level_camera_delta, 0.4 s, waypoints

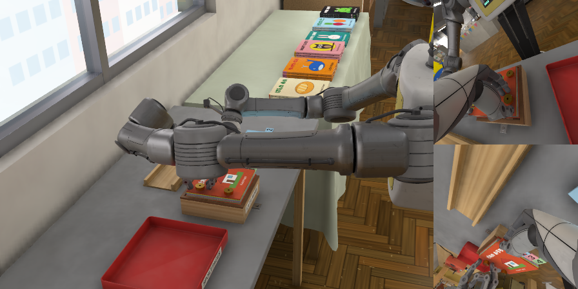R -52 747 1299, -33 4 -94, 2 100 4, 0, tips 18 46 133, 18 58 135, 7 49 68, -11 47 60. L -85 729 1147, 0 100 1, -99 0 -11, 33, tips 15 -26 134, 25 -75 135, 7 -75 135, -11 -43 71. Base. Camera 816, -3 47 88, 100 5 0

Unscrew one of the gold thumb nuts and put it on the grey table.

R500500500500500500500t503535481i508464478m500500500r500500500 L501499501498615502501t500501500i500499500m500500500r500500500 B500500500
